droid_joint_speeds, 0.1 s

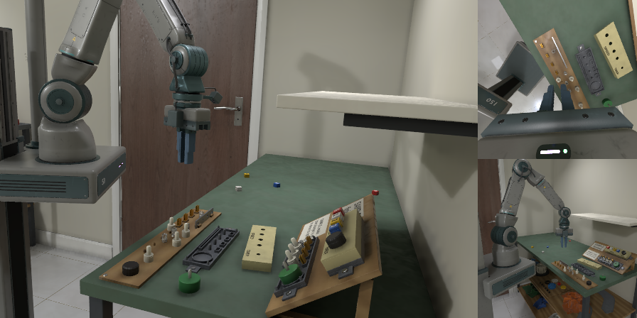R joints -6 17 -37 127 15 41 -88, 394 -175 977, 0 -1 -100, 72 -69 0, 13. Torso joints 536. Base. Camera 450 -1057 1164, 8 98 -20, 100 -7 6

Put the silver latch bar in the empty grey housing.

[0.34, 0.51, 0.59, -0.10, 0.33, -0.46, -0.84, 0.88, 0.000, 0.000, 0.000, 0.00]
